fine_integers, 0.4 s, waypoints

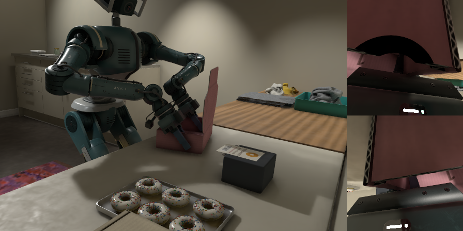R 578 -265 828, 63 14 -76, -24 97 -3, 19. L 523 -32 826, 62 17 -77, -25 97 1, 9. Base. Camera 982 -1089 1157, -48 84 -24, 86 50 5
57794,-26536,82757,-3111,24213,791,1867,52297,-3197,82573,-3052,24293,1309,907,0,0,0

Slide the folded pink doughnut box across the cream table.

57859,-26628,82363,-3142,24294,786,1267,52067,-3286,82227,-2809,24066,1426,642,-9,2,0
